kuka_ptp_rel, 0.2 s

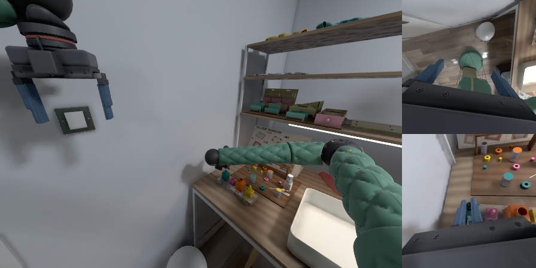R joints 92 53 -104 112 41 -99 112, 811 -380 135, 46 -61 -65, -79 -61 2, 9. L joints 130 48 -86 121 -49 104 -101, 499 153 563, 0 0 -100, 0 -100 0, 110. Torso joints 608. Base. Camera 152 -26 628, 90 -26 -35, -27 -96 0

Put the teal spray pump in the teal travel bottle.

R: PTP_REL {A1 -1.11, A2 -0.04, A3 -0.15, A4 -0.43, A5 -0.50, A6 0.79, A7 0.43}
R: GRIP(5.6)
